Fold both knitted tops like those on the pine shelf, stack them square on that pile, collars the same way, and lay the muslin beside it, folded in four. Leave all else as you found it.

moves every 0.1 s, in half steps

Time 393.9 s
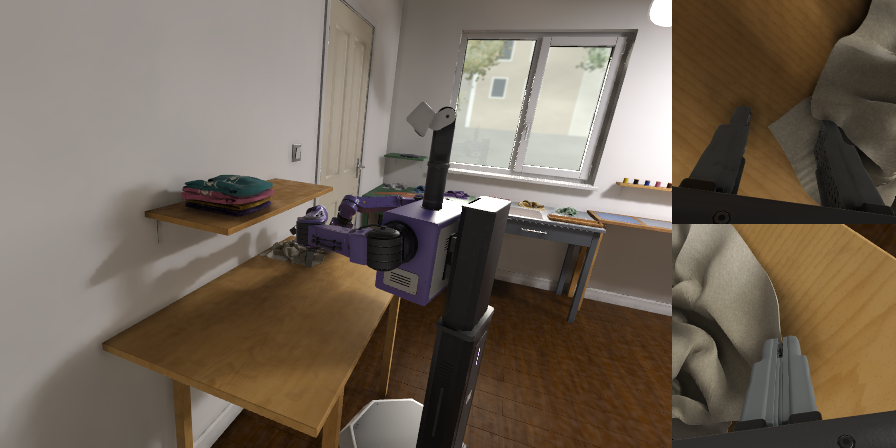C517 R510647651475593527591513539002e607590643 L482657608488599499494500600050e487592525

L505520506502508495500
L504514503502506495500
L502508499500504496500
L500508500
L500508500497502499496
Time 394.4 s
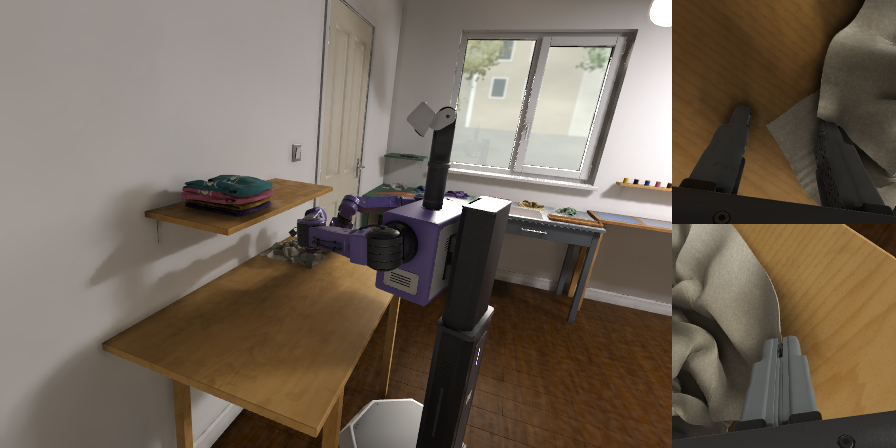C517 R510647651475593527591513539002e607590643 L483659609491600500497499600050e487594525

hold
L500508500498500501495
hold
L500508500498500501496
L499508503
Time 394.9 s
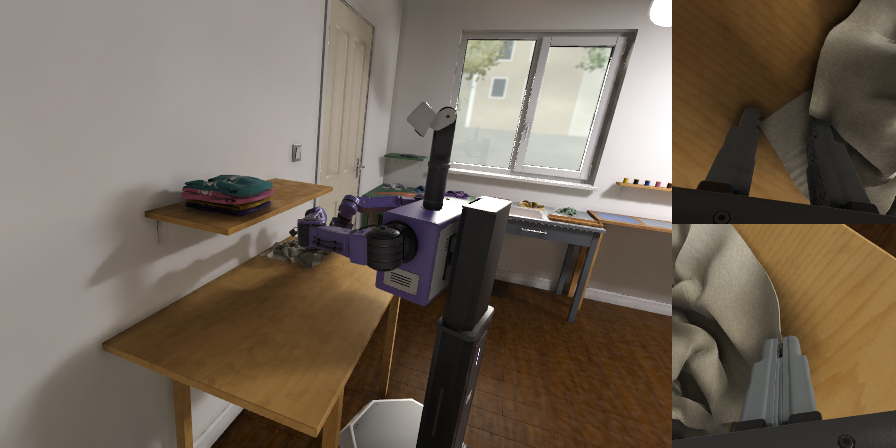C517 R510647651475593527591513539002e607590643 L483659609491600501497499600037e487594525

L499508503497500499496
L499508503
L499508503498500501496
L498508505
L499508507500500500496
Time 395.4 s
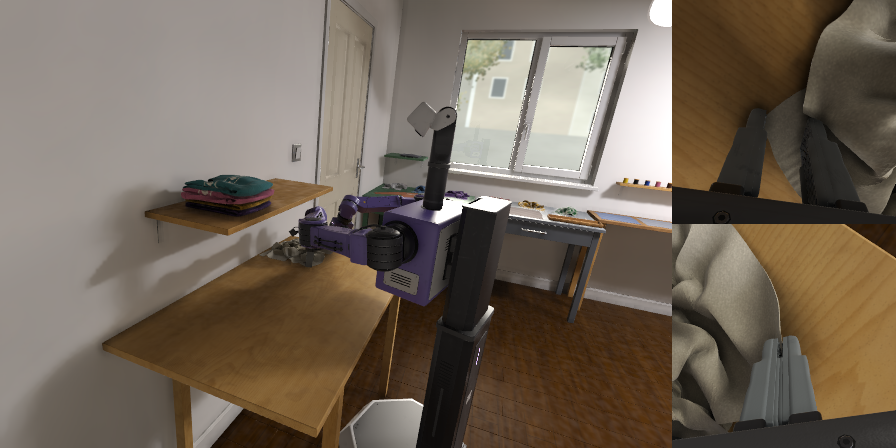C517 R510647651475593527591513539002e607590643 L483659610491600500498499600025e489594526

L499508507
L499508507498500501497
L499508507498500501500
L499508507498500501496
L500508509
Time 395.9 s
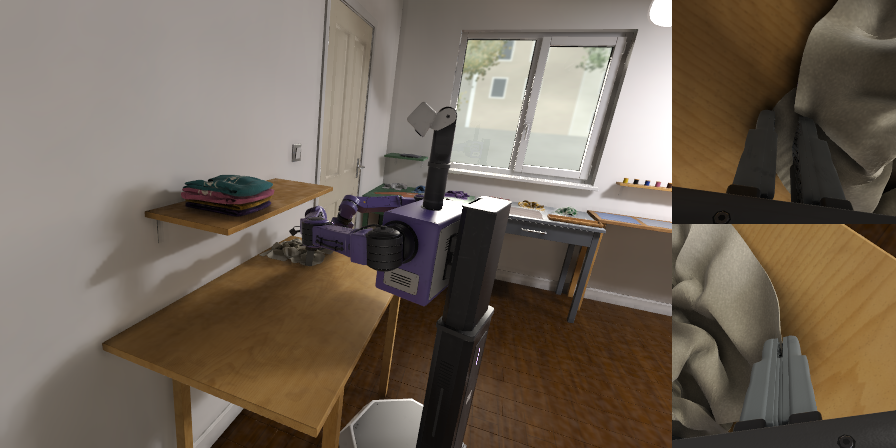C517 R510647651475593527591513539002e607590643 L483659611491600500498500600016e491594528

L500508509500500500496
L498508510
L499508507500500500494
L498508510498500501494
L498508510
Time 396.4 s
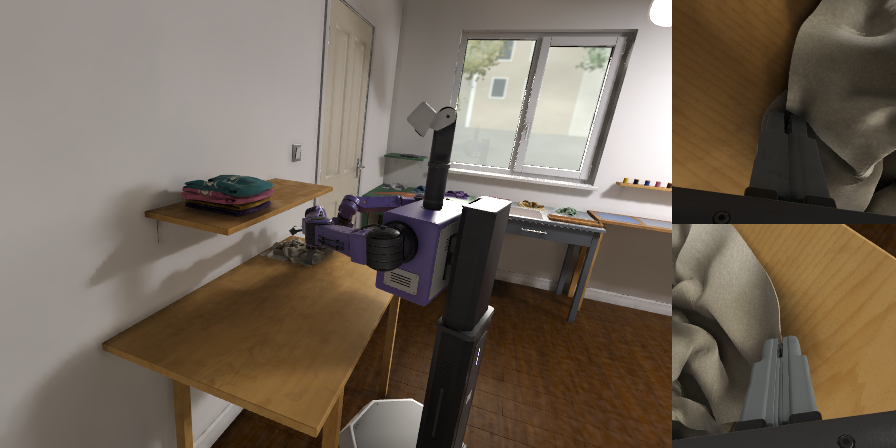C517 R510647651475593527591513539002e607590643 L483659613492600500498500600003e493594530

L499508507500498500495
L500508504
hold
hold
hold
L500496500499500498507
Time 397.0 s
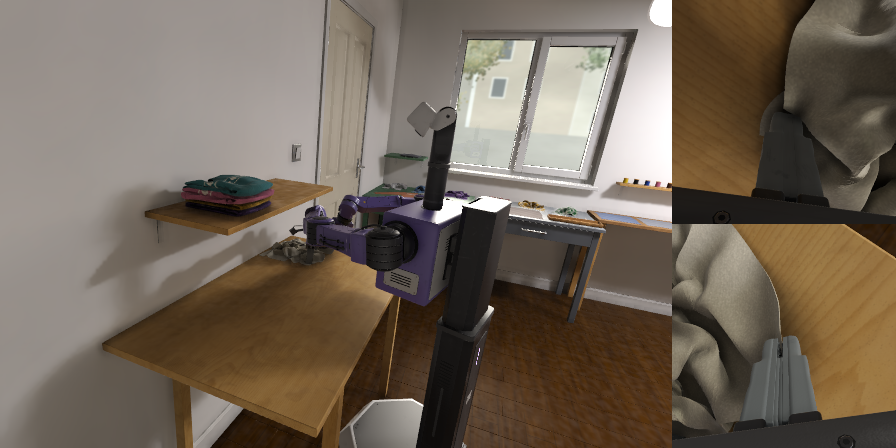C517 R510647651475593527591513539002e607590643 L483659614492600500497500600000e494594531

L500484500498502496521
L500476500499508498500
L503474501500514500518e495494498
L507480501500520500500e496500497
L510486502500522500517
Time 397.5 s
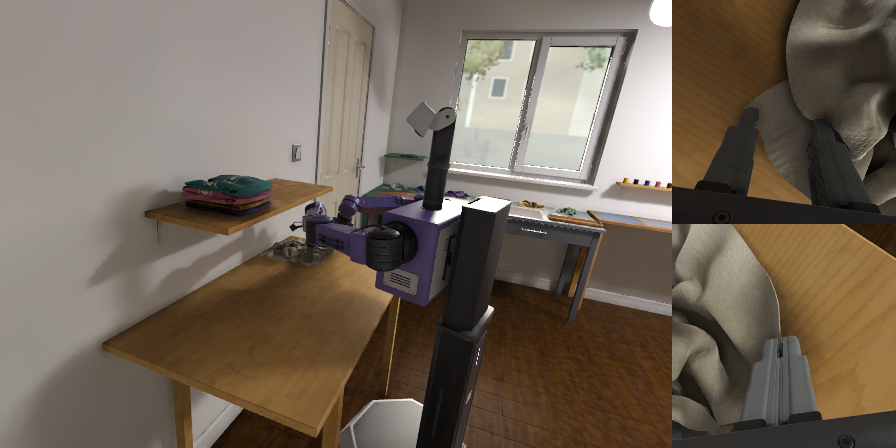C517 R510647651475593527591513539002e607590643 L483654614493600500505500600039e494592531

L512490505500522500500
L512494505500520500500
L509496504500514500500
hold
hold
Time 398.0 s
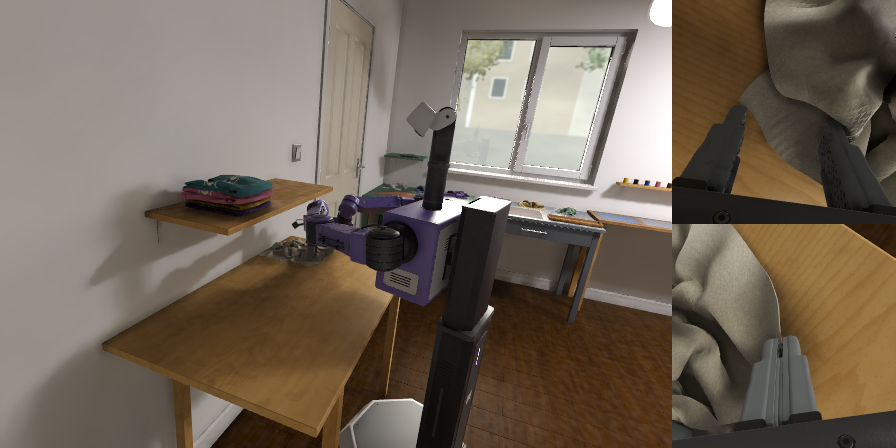C517 R510647651475593527591513539002e607590643 L486653615493600501518500598056e494592531

hold
L501512497499512498497
L502526495497526495496
L504534494496536493500
L502530495496536493500
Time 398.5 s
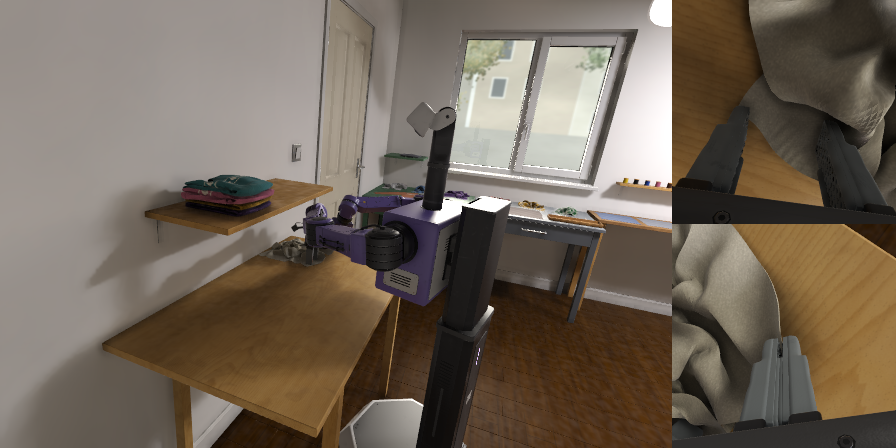C517 R510647651475593527591513539002e607590643 L486657614496600500534501594052e494594531

L503520496497536495500
L501512497497534495500
L502508499498524496500
L502508499499512498497
hold
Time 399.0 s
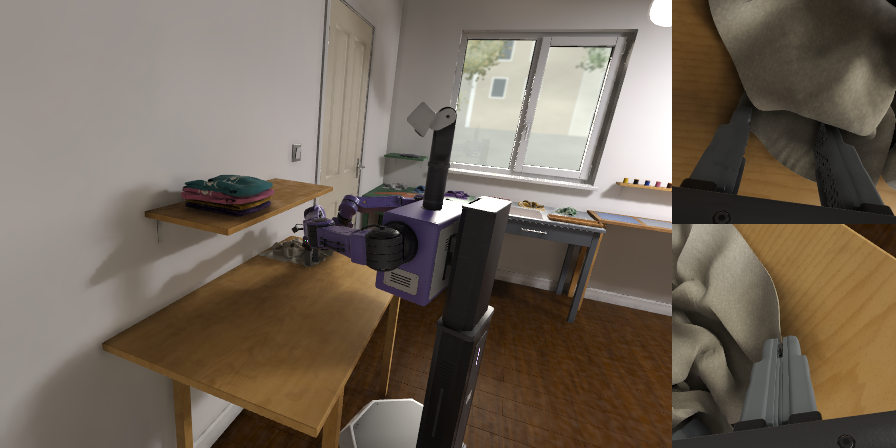C517 R510647651475593527591513539002e607590643 L486659614499600500551500586049e495595532

L499506498498500501497
hold
L499506498498498501497
hold
L498506496498500501497
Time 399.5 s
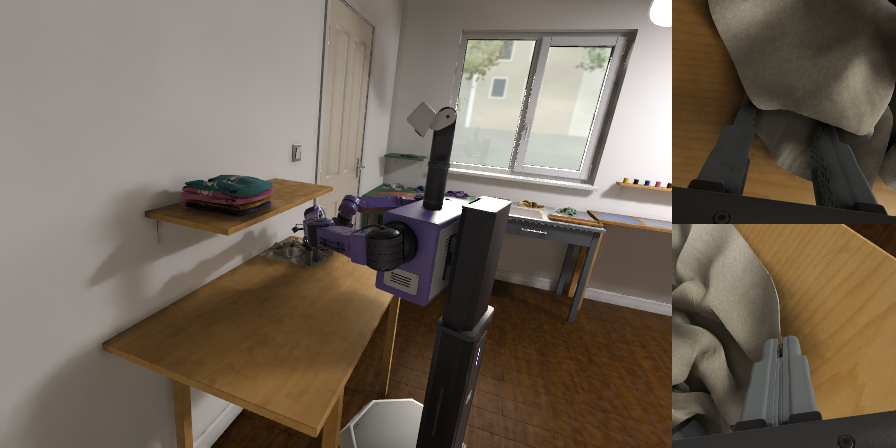C517 R510647651475593527591513539002e607590643 L486659614499600500551500586041e495595531

hold
L499506498498500501496
hold
L497506499498498501496
hold
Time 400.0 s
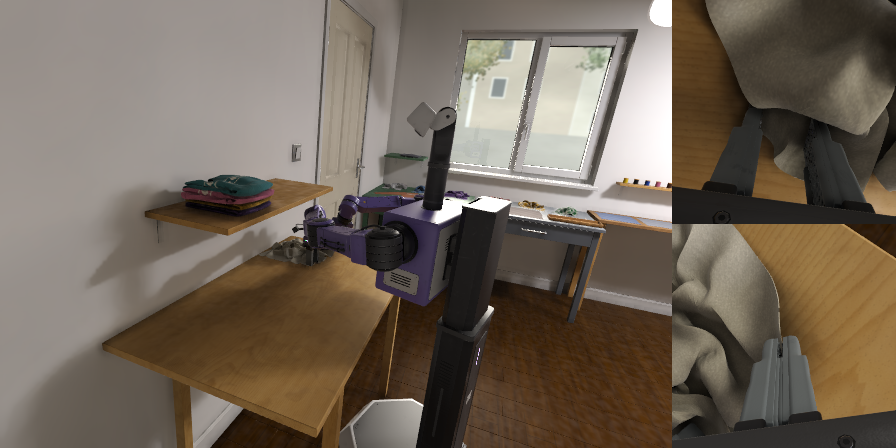C517 R510647651475593527591513539002e607590643 L486659614499600500551501586034e495595532

L496506497498500501497
hold
hold
hold
L499506498500498500497
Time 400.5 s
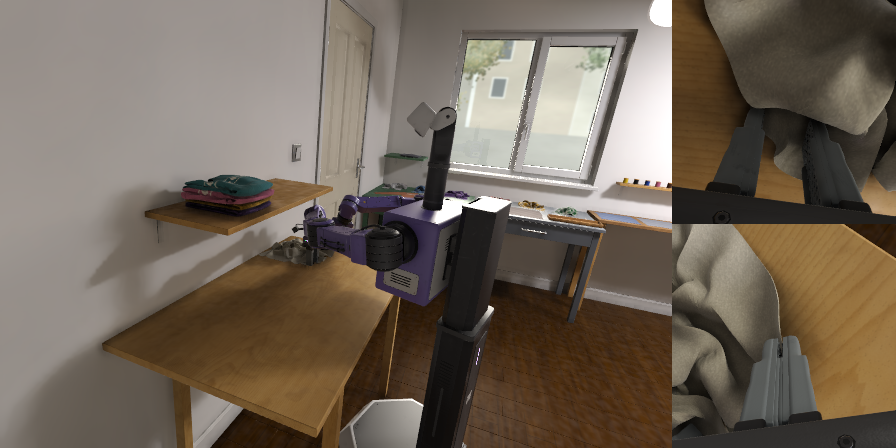C517 R510647651475593527591513539002e607590643 L486659614499600500551501586029e495595532

hold
L499506498498498501496
hold
L497506499498500501497
hold
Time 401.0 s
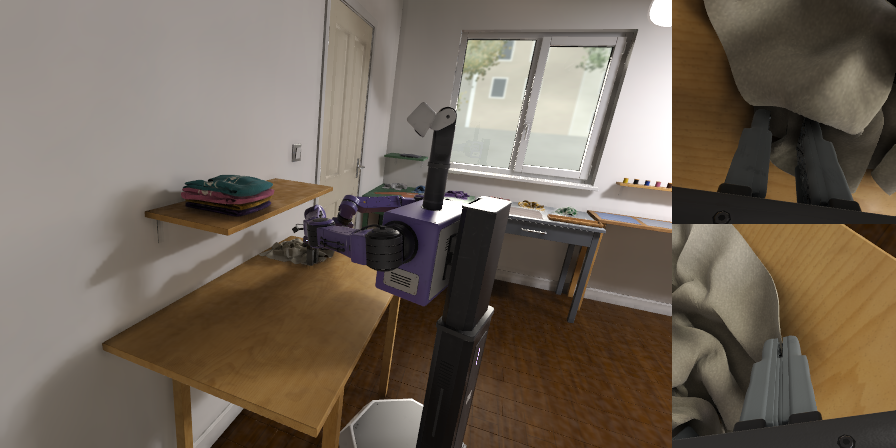C517 R510647651475593527591513539002e607590643 L486659614499600500551501586023e495595532

hold
hold
L499506498500498500497
hold
L499506498498500501496
L497506499498500501500
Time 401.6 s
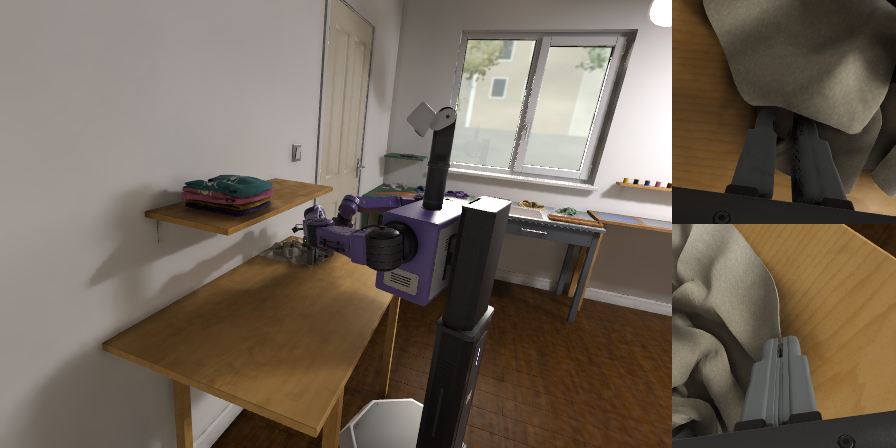C517 R510647651475593527591513539002e607590643 L486659614499600500551500586018e495595531

hold
hold
L499506498500498500495
Le500512500
hold
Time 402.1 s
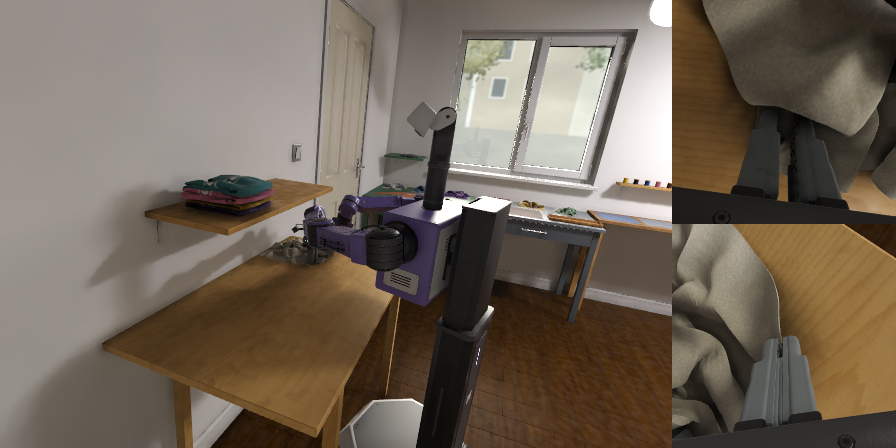C517 R510647651475593527591513539002e607590643 L486659614499600500551500586013e495595531

hold
hold
hold
L497506499498500501493
L497506499498500501493
L499506498500500500493
